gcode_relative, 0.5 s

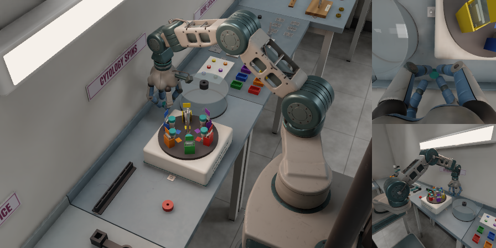R 601 -222 89, 1 -1 -100, 69 72 0, 19, tips 0 -18 157, 21 0 158, 0 20 158, -36 0 158. Base. Camera 25 736 1055, 33 -64 -69, -89 -45 -1

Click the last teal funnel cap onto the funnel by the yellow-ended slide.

G91 G1 X-74.2 Y43.8 Z96.6 A0.1 B0.1 C2.6 S4.1
M100 (ring) -1.7 0.0 -0.1
